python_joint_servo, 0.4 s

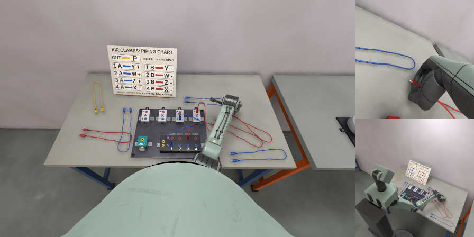R joints 26 27 72 -9 -63 15, 690 -312 -1, 0 0 -100, 77 -64 0, 0, tips 23 41 127, 25 68 130, 8 52 86, -13 49 77. Torso joints 702. Base. Head 0 56. Camera 101 0 810, 56 0 -83, 0 -100 0
arm.servo_j([0.460, 0.470, 1.259, -0.153, -1.099, 0.254])
arm.gripper.move(0.000)
arm.move_thumb(0.023, 0.041, 0.127)
arm.move_index(0.025, 0.068, 0.130)
arm.move_middle(0.008, 0.052, 0.086)
arm.move_ring(-0.013, 0.049, 0.077)
torso.move(0.702)
base.move(0.000, 0.000, 0.000)
head.move(0.001, 0.977)

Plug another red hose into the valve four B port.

arm.servo_j([0.461, 0.469, 1.289, -0.150, -1.127, 0.247])
arm.move_thumb(0.024, 0.051, 0.124)
arm.move_index(0.026, 0.058, 0.126)
arm.move_middle(0.008, 0.052, 0.080)
arm.move_ring(-0.014, 0.049, 0.071)
